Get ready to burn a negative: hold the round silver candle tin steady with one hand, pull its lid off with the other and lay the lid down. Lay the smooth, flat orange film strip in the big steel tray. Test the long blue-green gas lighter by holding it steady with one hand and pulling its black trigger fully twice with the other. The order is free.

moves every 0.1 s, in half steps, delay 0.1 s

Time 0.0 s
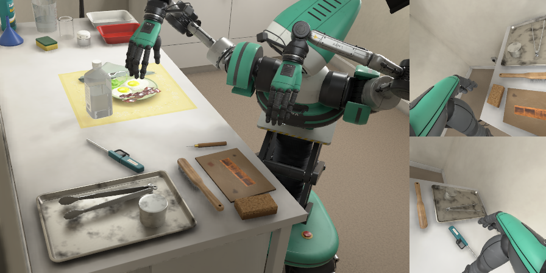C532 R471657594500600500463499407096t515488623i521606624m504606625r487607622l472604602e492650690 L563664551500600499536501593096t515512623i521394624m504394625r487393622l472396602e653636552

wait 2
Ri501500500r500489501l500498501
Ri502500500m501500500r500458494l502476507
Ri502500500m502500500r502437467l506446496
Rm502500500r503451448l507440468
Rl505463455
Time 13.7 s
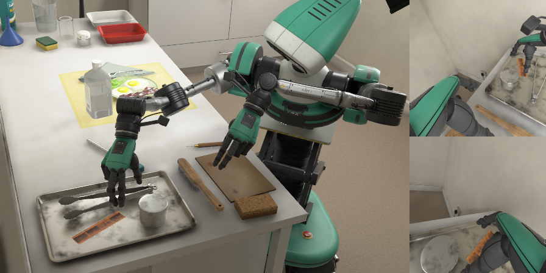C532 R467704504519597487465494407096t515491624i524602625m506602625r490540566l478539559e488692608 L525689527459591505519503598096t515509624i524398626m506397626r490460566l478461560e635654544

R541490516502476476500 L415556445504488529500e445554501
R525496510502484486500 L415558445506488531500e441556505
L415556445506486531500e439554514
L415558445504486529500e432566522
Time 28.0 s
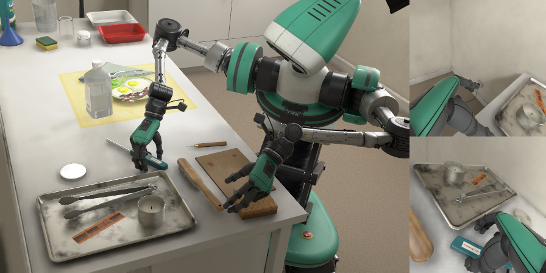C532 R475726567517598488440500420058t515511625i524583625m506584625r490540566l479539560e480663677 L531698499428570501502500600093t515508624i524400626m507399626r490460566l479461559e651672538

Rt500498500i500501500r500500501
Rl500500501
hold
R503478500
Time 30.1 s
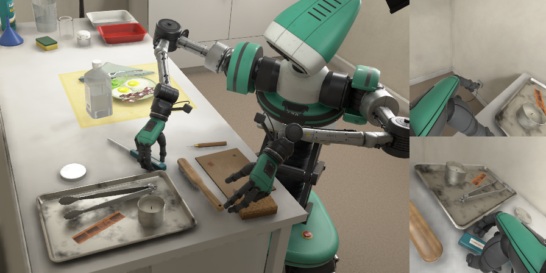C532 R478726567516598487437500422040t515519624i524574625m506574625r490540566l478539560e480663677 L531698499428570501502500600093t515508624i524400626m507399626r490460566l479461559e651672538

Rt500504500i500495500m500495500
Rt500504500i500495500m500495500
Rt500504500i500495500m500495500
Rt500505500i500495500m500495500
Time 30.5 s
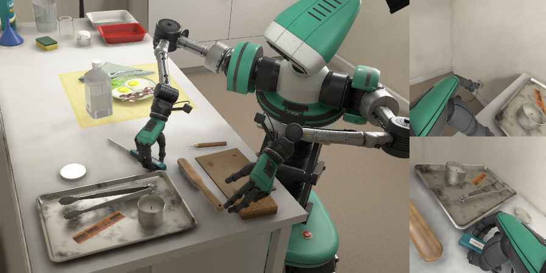C532 R478726567516598487437500422029t515523625i524568625m506568625r490540566l478539560e480663677 L531698499428570501502500600093t515508624i524400626m507399626r490460566l479461559e651672538

Rt499505500i500495500m500495500
Rt500502500i500499500m500499500
Rt501517496i499493498m500493497r500500498l500500498
Rt503531488i498486495m499486493r500500497l501500497
Rt505540481i497481492m499481490r500500497
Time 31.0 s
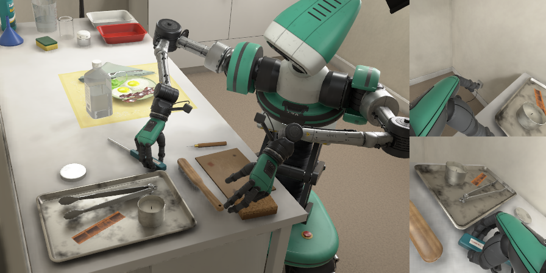C532 R478726567516598487437500422024t515526625i524564626m506564626r490540566l478539560e480663677 L531698499428570501502500600093t515508624i524400626m507399626r490460566l479461559e651672538

Rt504538482r500500497l501501497
Rt504539482i497479492m499479490r500500497
Rr500500497l500500498
Rr500500497l500500498
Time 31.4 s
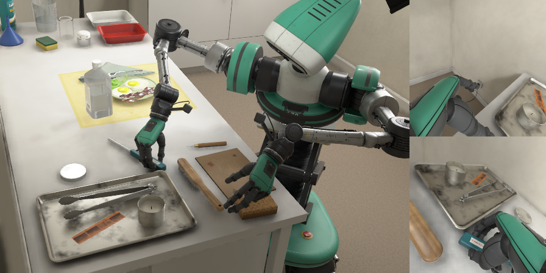C532 R478726567516598487437500422021t516528624i523564625m507564625r490540562l479540556e480663677 L531698499428570501502500600093t515508624i524400626m507399626r490460566l479461559e651672538

hold
Rr500501497l500501498 Lt505497501i500496498
Lt533477501i501487495m500491499r500501505l500500502
Lt556448488i502468482m499480497r498491535l500500514
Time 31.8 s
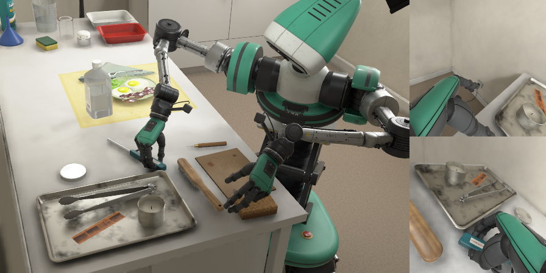C532 R478726567516598487437500422021t516528624i524564625m508564625r490541558l479540553e480663677 L531698499428570501502500600092t519506625i523399626m507398626r490460566l479461559e651672538

Rr500501498l500501498 Lt551424468i503462474m498458484r494449554l492478540
Lt515417454i502473479m498463483r493405530l482436536
Lt487439463i501487488m499473482r495412499l478420509
Rt505539482r499501499 Li501494494m499489490l486443487
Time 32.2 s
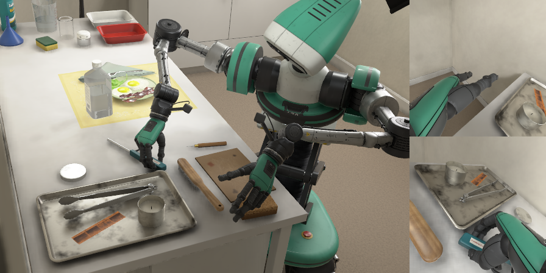C532 R478726567516598487437500422021t516528624i524564625m508564625r490542556l478541551e480663677 L531698499428570501502500600043t576417586i526364605m505354610r484388619l466419605e651672538

Lt488491496i499499499m500497496l496480486
Lt496506506i494519515m499522515r500507504l500498497
Lt493521512i490555526m499572519r502546516l503519511
Lt483534511i493577520m501599485r505586495l513560509
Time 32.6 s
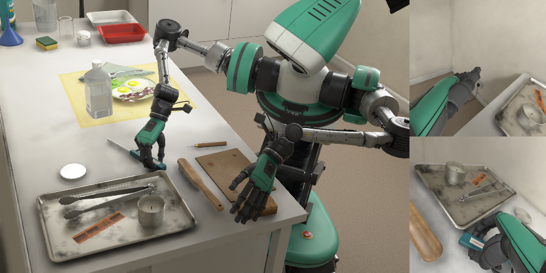C532 R478726567516598487437500422021t516528624i524564625m508564625r490542556l478542551e480663677 L531698499428570501502500600020t558403581i522373613m504363615r483368609l458383590e651672538

Lt471542500i498567506m503578455r506582458l518573482
Lt473535493i500538497m503534455r505547452l514554461
Lt481523493l509519464
Lt492509497i500504499m500501494r501502492l503503483
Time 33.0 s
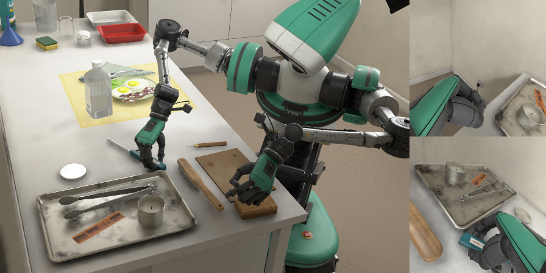C532 R478726567516598487437500422021t516528624i524564625m508564625r490542556l478542551e480663677 L531698499428570501502500600000t529449584i517448626m506456578r490460574l477461570e651672538

Lt497503499i500502499m500500498r500500494l501500494
R499480502500502500500 Lt498502499i500503499
R499446504500506500500
R498426509500514500500 Lt499501499r500499499
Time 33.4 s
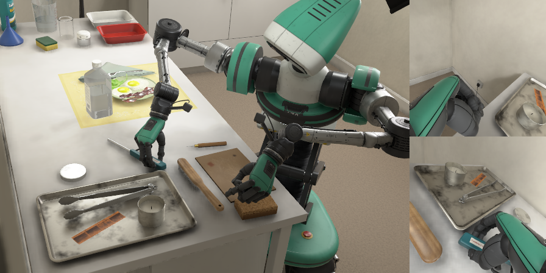C532 R478724567516598487437500423021t516528624i524564625m508564625r490542556l478542551e480663677 L531698499428570501502500600000t522456581i517452624m506457575r490460567l478462560e651672538

R497430516500524500500 Lt499500499
R496448517500532500500 Li500499500
R497460513500536500500
R498468506502536501500 L491496521494504498500
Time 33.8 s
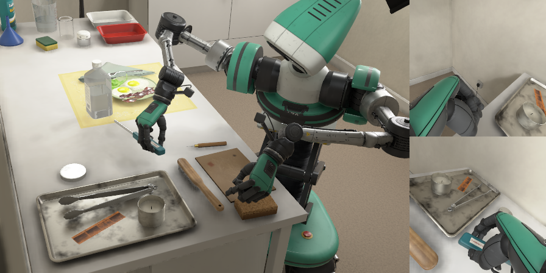C532 R477711570513598483424499435021t516528624i524564625m508564625r490542556l478542551e482658679 L532698499428570501502500600000t521456580i518454624m506456575r490460566l478461560e651672538

R501472496503536500500e483514470 L476492558482510493500i500498501
R502476488502536501500e485500459 L461490587474514491500i500498501
R502478478500536500500e494468448 L457490599469514490500
R504480467500536500500 L458488598469514490500
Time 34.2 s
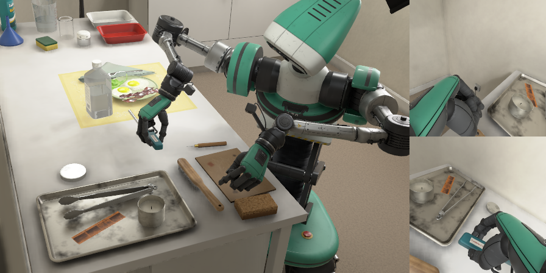C532 R477706568508598481410499457021t516528624i524564625m508564625r490542556l478542551e480658674 L526697511431573497510513599000t521456580i518453624m506456575r490459566l478461560e648671538

R509482455500534500500 L458488598469516490500e454474509
R511486449500534500500 L458490598469516490500e450474510
R509488448500534500500 L458490598469516490500e444474514
R510490451500536500500 L458490598469516490500e439478517
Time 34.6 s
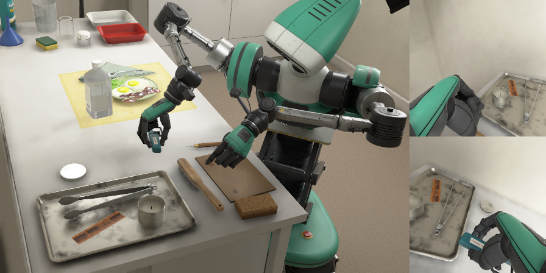C532 R479702559504598480402500481021t516528624i524564625m508564625r490542556l478542551e484642659 L518694531436576487521533592000t521456580i518452625m506456575r490459566l478461560e639666540

R510490451499536502500 L458490598469516490500e437472523
R508488452499536502500e522482417 L457490599469516490500
R508488452500534500500e514502421 L457488599469516490500
R507494464498526499500e509508440 L455492595471516489500
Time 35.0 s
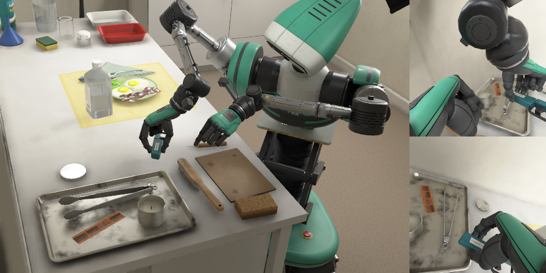C532 R480700549498598480400499507021t516528624i524564625m508564625r490542556l478542551e490634641 L509692551439576478534550579000t521456580i518452625m506456575r490459566l478461560e626660544

R504496480500514500500e507504470 L450496588472514490500e429512532
L441502571471514491500e427544528
R500500503500500500500 L430514546471516491500e436560524
L440512523477514494500e454544521
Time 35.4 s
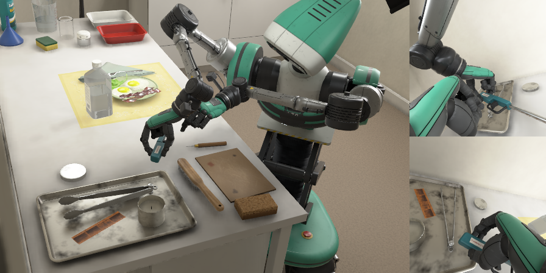C532 R481700545496598480401500516021t516528624i524564625m508564625r490542556l478542551e491635632 L498692567442575468546562563000t521456580i518452625m506457575r490459566l478461560e611662551

L470508508487508497500e478524511
L493502499
L501500498
hold
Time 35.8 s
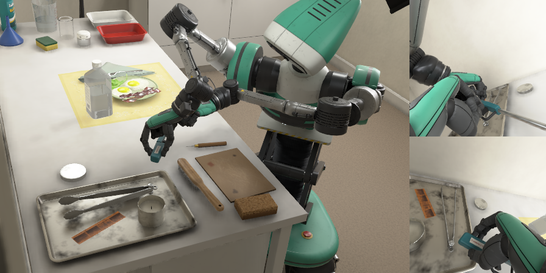C532 R481700545497598480401500516021t516528624i524564625m508564625r490542556l478542551e491635633 L492694568442573464550566555000t521456580i518452625m506457575r490459566l478461560e605667554

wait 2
L500500500
hold
L500500500
Rt506539482r500501500
hold
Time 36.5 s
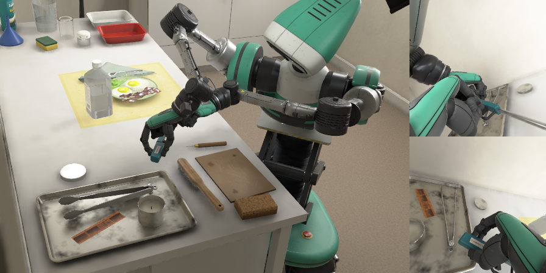C532 R481700545497598480401500516021t516528624i524564625m508564625r490542556l478542551e491635633 L492694568442573464550566555000t521456580i518452625m506457575r490459566l478461560e605668554

L498502499
L491516492e496524499
L485532487e490548500
L485536487e492548501
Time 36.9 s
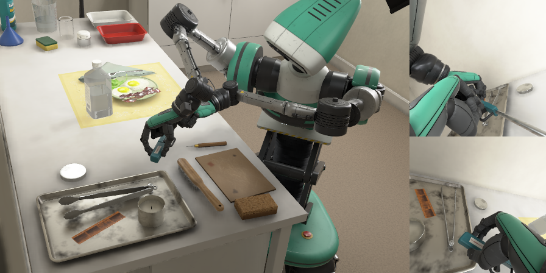C532 R481700545497598480401500516021t518527624i524564625m508563625r490543556l478542551e491635633 L491695567442573464550566555000t521456580i518452625m506457575r490459566l478461560e605669553

L489530491e494538501
L494520495e496530502
L497518497e497528500
R500498500 Li499499500
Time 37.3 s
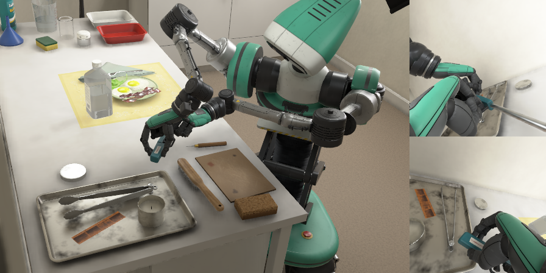C532 R481700545497598480401500516021t518527624i524564625m508563625r490543556l478542551e491635633 L489702565442574464550566556000t521456580i518453624m506457575r490459566l478461560e604678553

L499504502
hold
Rt503540482i497480493
L500500497
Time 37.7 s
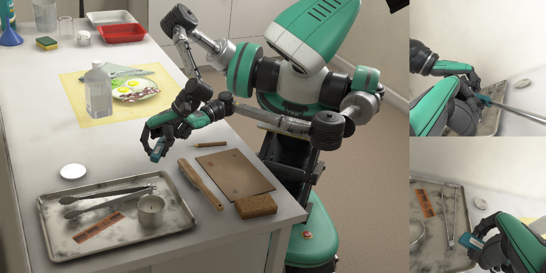C532 R481700545497598480401500516021t517527624i524564625m508563625r490543556l478542551e491635633 L488703565442573464550566555000t521456580i517454624m506457575r490459566l478461560e603680554

L496498486i499497501e500516500
L492498475i500498501e505528497
L490496468e505522497
L491498467
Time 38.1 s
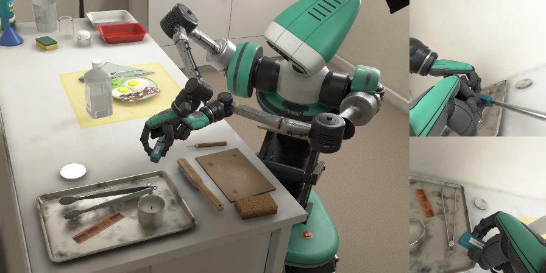C532 R481700545496598479401500516021t517527624i525564626m508564625r490543556l478542551e491635633 L487703563442574465550566555000t521456580i518454624m506457575r490459566l478461560e604683553

L491496464i499495502
L493498471t500499500i499494502
Rt502539482i496480492m497478488
Li498490504
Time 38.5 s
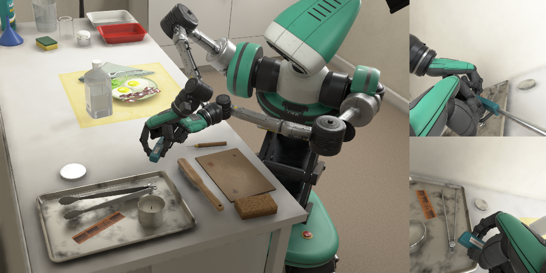C532 R480700544496598479401500516021t518528624i525564626m508564626r490543556l478542551e491635633 L485703559442574465551566555000t521457581i519462621m506457575r490459566l478461560e604684553

Li498488504
Rm494477488 L499498489t500497499i497487505
Lt500498499i497485505
Rm498478488 L498498483t500497499i497484505
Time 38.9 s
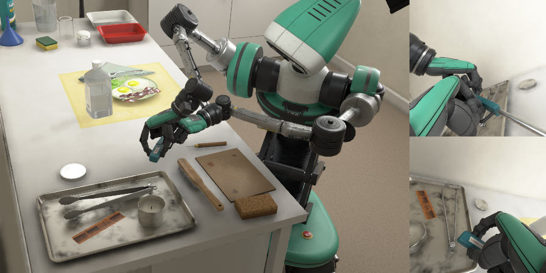C532 R480700544496598479401499516021t519528624i525564626m507564626r490543556l478542551e491635633 L485703558442574465551566555000t521458581i519462621m506457575r490459566l478461560e604684553

Rm506482491 L495498481i497482506
Rt499538482m503481490 L495498481i496482506
Rt495538482m497478489 Li496481506
Lt500498500
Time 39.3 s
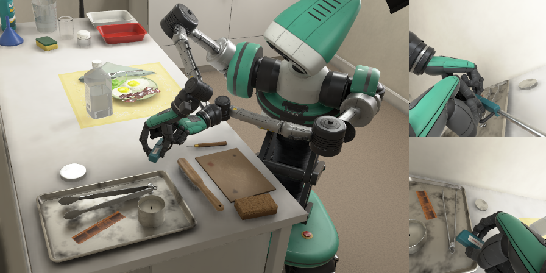C532 R480699544496598479401499515021t523529624i525565626m507565626r490543556l478542551e491635633 L485703557442574465551566555000t521457581i519461621m506457575r490459566l478461560e604684553

Rt494537483 Lt500499500i496477507
L499496492i495475507
L506498508i495474507
Rt493537482 L512498526i495475506e499496502
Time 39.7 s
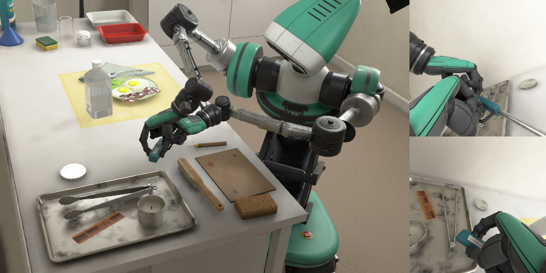C532 R480699544496598479401499515021t523528624i526565626m509565626r490543556l478542551e491635633 L485703558442574465551566555000t521456581i518460622m506456575r490459566l478461560e604684553

L514498533i496476505e496496502
L511496530i496478504e495496503
L507498516i497482503
Rt495539482i496482493 L503496503i497484502
